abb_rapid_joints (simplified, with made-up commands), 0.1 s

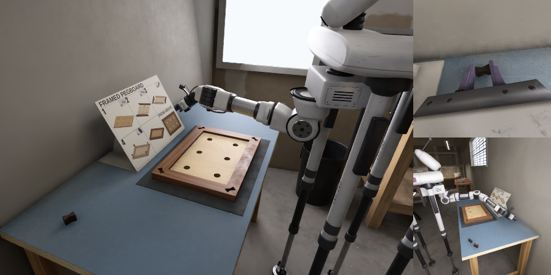R joints 18 94 111 67 136 69 -97, 832 -506 830, 81 -10 -57, -12 -99 0, 32. Torso joints 561. Base. Camera 486 834 1407, 9 -88 -48, -99 -12 3
MoveAbsJ [18.4,94.5,110.8,66.8,135.7,68.7,-96.7], v10, fine, tool0;
g_MoveTo 31.6;
Set_torso [560.6];
Set_base [0.0,0.0,0.0];

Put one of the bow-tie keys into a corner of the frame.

g_MoveTo 0.0;
